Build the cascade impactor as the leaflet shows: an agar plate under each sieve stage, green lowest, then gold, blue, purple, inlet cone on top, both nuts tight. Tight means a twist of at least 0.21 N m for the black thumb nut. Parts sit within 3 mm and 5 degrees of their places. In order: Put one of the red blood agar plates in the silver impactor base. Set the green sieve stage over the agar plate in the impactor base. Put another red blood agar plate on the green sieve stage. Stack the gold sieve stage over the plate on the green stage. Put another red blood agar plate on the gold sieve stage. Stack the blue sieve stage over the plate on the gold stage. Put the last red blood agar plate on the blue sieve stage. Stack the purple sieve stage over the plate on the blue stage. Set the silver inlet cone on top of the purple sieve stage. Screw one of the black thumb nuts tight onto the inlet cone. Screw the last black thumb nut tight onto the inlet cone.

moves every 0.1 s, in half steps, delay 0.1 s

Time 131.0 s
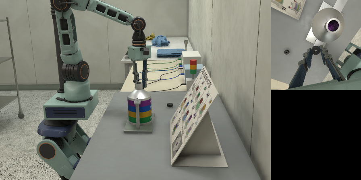C517 R501605630500600500410501457029e419505636

R501502502500594500500
R500502500499592498500
R500502500499592498500
R500502500500594500500
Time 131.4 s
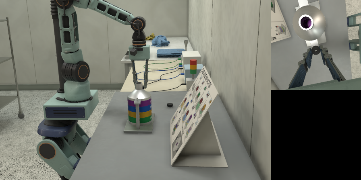C517 R501605630501600500404501527029e421503644

R498500501500594500500
R498500501500592500500
R498500501500594500500
R498500501500592500500
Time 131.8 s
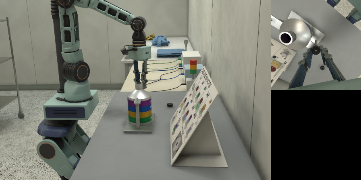C517 R502605630501600500438500578029e421503646

R498500501500594500500
R498500501500590500500
R498500501500558500500
hold
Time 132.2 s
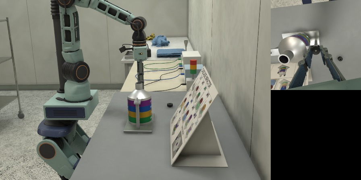C517 R502605630500600500502500600029e422503648

hold
hold
R498502501500496500511
R498506501500486500500
